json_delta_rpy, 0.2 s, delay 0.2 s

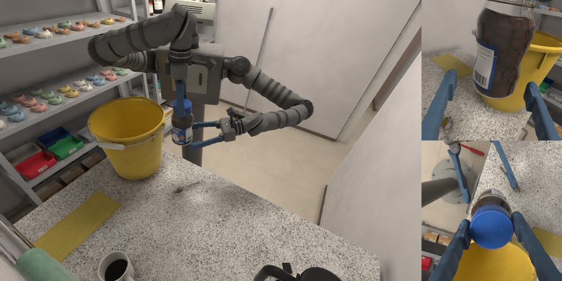R 474 39 351, -1 0 -100, 100 9 -1, 63. L 469 73 217, 24 -96 -18, -97 -24 0, 108. Camera 1083 171 746, -75 -3 -66, -10 99 6

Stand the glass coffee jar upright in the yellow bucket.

{"right": {"position": {"x": -3.5, "y": -32.6, "z": 21.0}, "rotation": {"roll": 0.1, "pitch": -0.1, "yaw": -0.6}, "grip": 0.40}, "left": {"position": {"x": -4.0, "y": 16.9, "z": 2.0}}}
